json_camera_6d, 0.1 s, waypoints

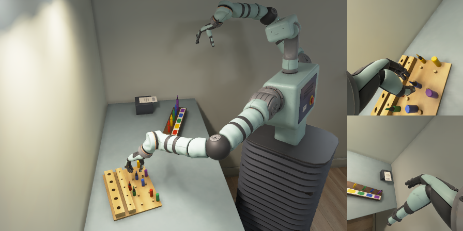R 165 -379 1492, 1 86 51, -78 -31 54, 81, tips 13 -10 103, 18 89 104, 3 90 105. L -171 247 1290, 1 86 51, 100 3 -8, 25, tips 13 -21 105, 20 -58 105, 5 -59 105. Base. Camera 934, -2 -86 -51
{"right": {"position": [0.165, -0.379, 1.492], "rotation": [-0.627, 0.407, -0.664, -0.779, -0.312, 0.545], "gripper": 0.081, "thumb": [0.013, -0.010, 0.103], "index": [0.018, 0.089, 0.104], "middle": [0.003, 0.090, 0.105]}, "left": {"position": [-0.171, 0.247, 1.290], "rotation": [0.080, -0.508, 0.858, 0.997, 0.029, -0.076], "gripper": 0.025, "thumb": [0.013, -0.021, 0.105], "index": [0.020, -0.058, 0.105], "middle": [0.005, -0.059, 0.105]}, "base": [0.000, 0.000, 0.000]}

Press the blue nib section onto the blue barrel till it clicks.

{"right": {"position": [0.165, -0.380, 1.493], "rotation": [-0.628, 0.405, -0.665, -0.778, -0.310, 0.546], "gripper": 0.081, "thumb": [0.013, -0.010, 0.103], "index": [0.018, 0.089, 0.104], "middle": [0.003, 0.090, 0.105]}, "left": {"position": [-0.170, 0.246, 1.291], "rotation": [0.080, -0.508, 0.857, 0.997, 0.029, -0.076], "gripper": 0.026, "thumb": [0.013, -0.021, 0.105], "index": [0.020, -0.059, 0.106], "middle": [0.005, -0.058, 0.106]}, "base": [0.000, 0.000, -0.001]}
